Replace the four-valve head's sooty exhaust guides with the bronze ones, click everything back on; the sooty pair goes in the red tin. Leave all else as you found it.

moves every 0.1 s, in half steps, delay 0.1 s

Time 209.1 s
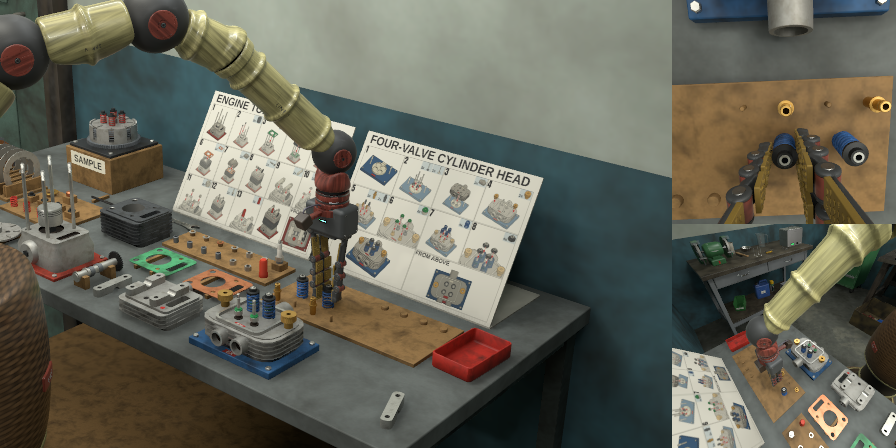C522 R505722697499600500421500562026e430585664

R496488498
R496478498
R498464498
R498448498
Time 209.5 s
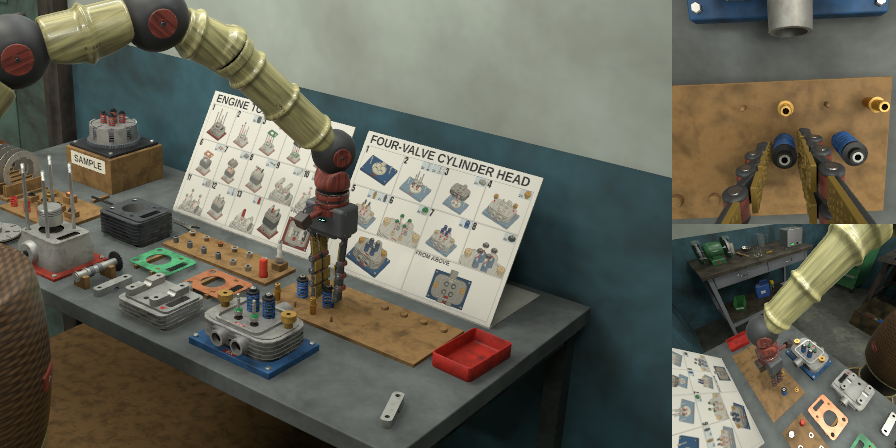C522 R505721697500600500421500562027e429584664

R488438488500496500500
R471434473500490500500
R451440454500484500500
R438446442500482500500
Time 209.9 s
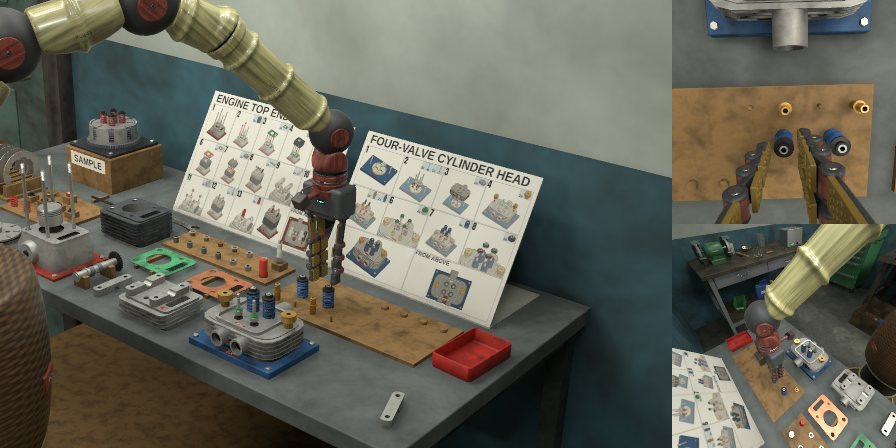C522 R503710695500600500419500559028e425576661

R430456432500482500500
R426464430500482502500
R426468430500480502500
R426472430498480502500
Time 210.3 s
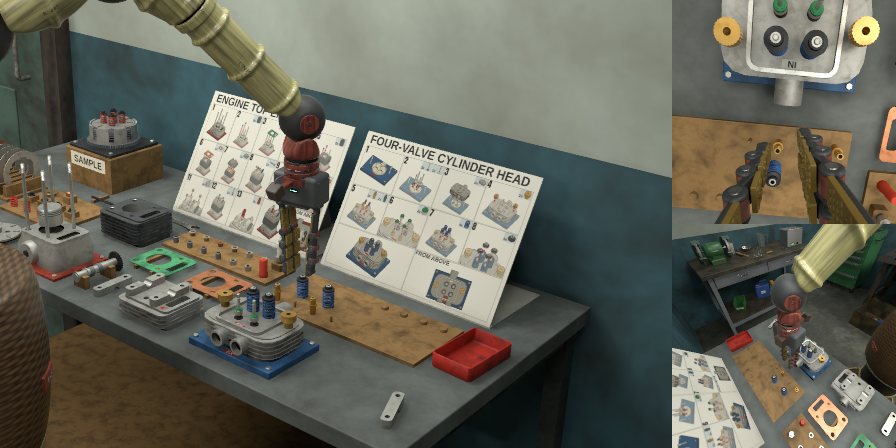C522 R490701683501600501413500549028e414562653

R426476428498482500500
R424480427498482502500
R426492428500482502500
R432510434500480502500
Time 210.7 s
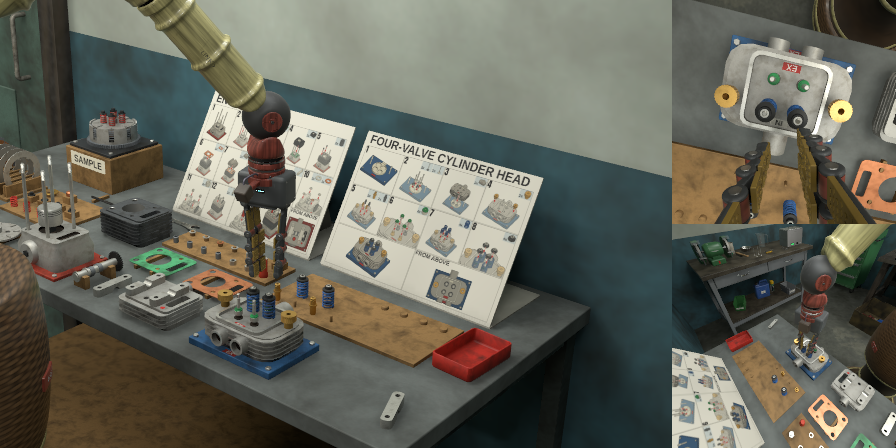C522 R475696669501600500407501537028e403552645

R450532450498484502500
R473550475
R494554494
R500548500
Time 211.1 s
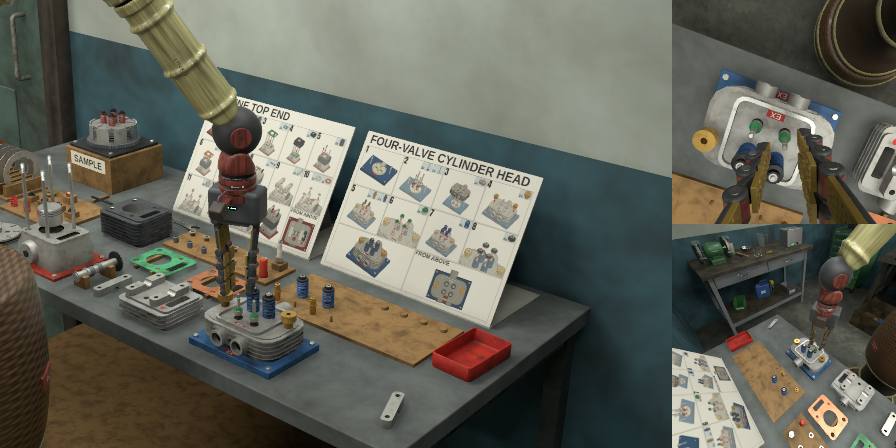C522 R465702659500600500404500527028e400551641

R500530498
R494518496
R496506496
hold
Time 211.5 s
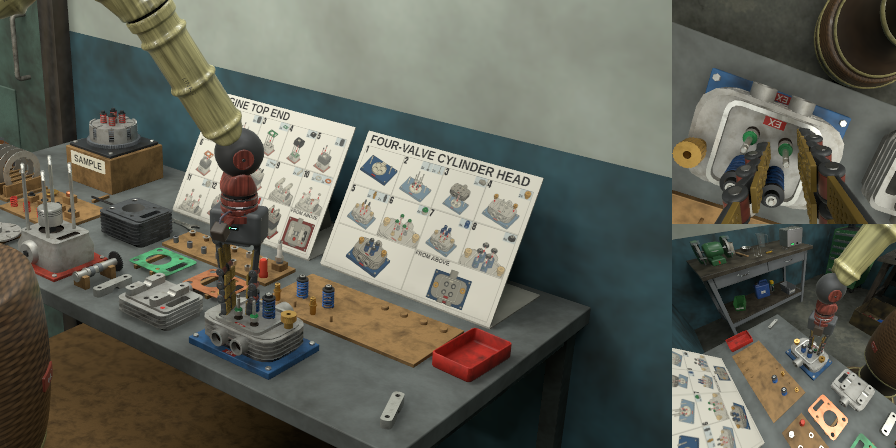C522 R465710659499600500404500527028e405555643

hold
hold
R498498500500500500472
R498498500
hold
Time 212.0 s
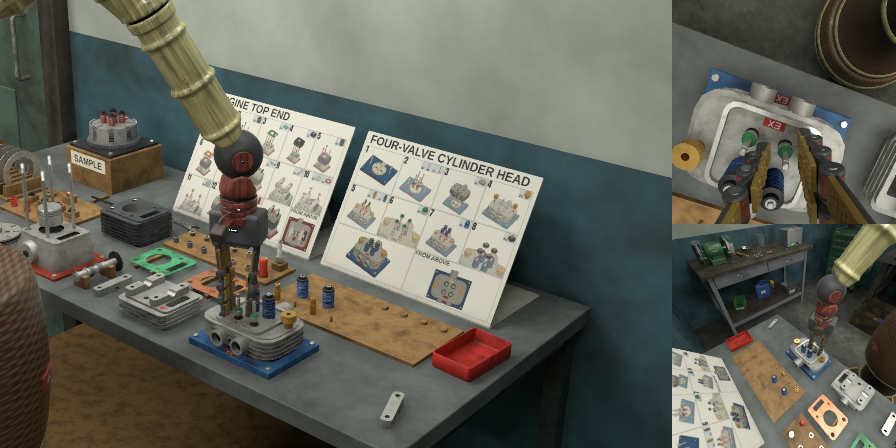C522 R465710659500600500404500527028e405556643

hold
R498492498
R498488498
R500482500
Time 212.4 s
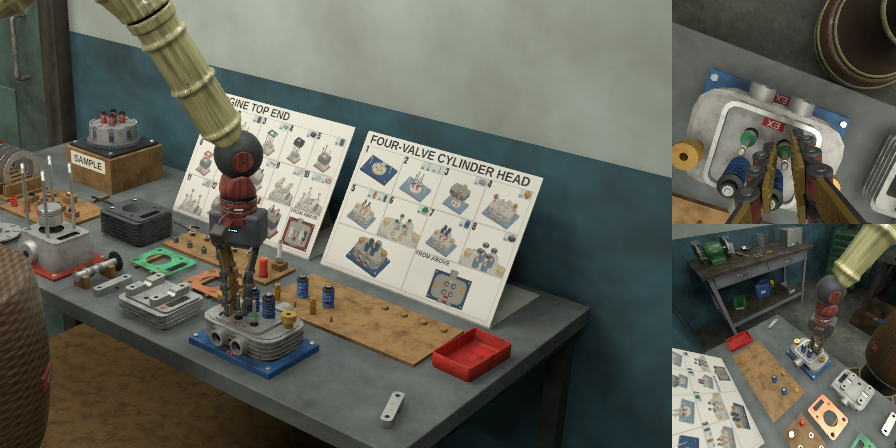C522 R465711659499600499404500527013e405556643

R498478500
R498474498
R500464498
R500448498
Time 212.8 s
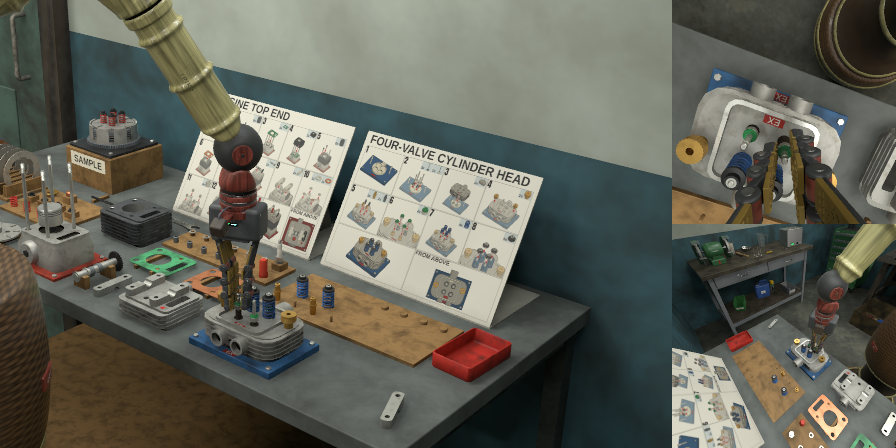C522 R465707659500600500404500527012e403554642

R502442500
R528448509
R555464518
R583488527
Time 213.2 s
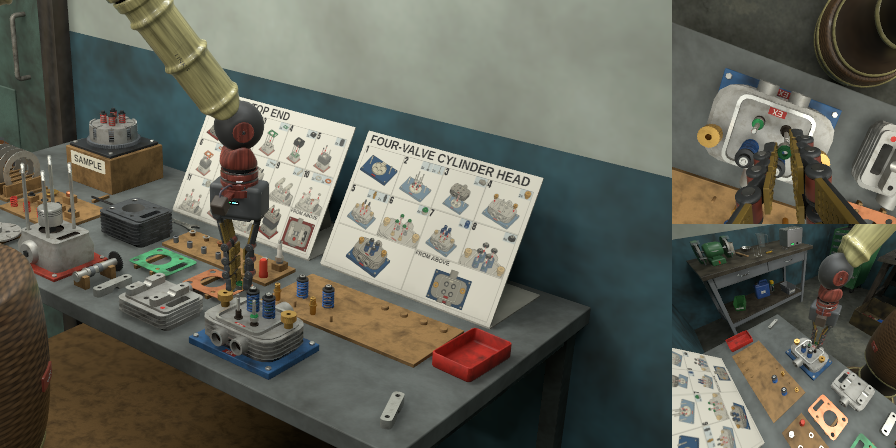C522 R467697660500600500404500527012e399549641

R595508531502500500500
R595520531
R593524531
R589530529
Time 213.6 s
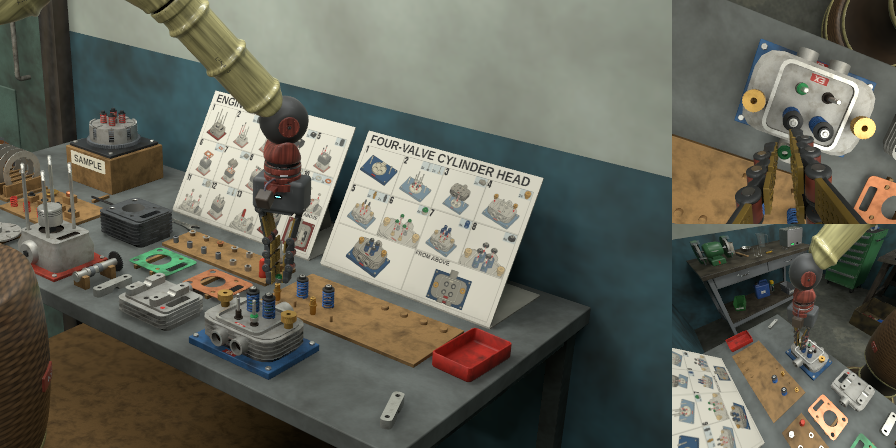C522 R485698666498600500404498527012e411557645

R587538529
R583548527
R577556525
R557564520
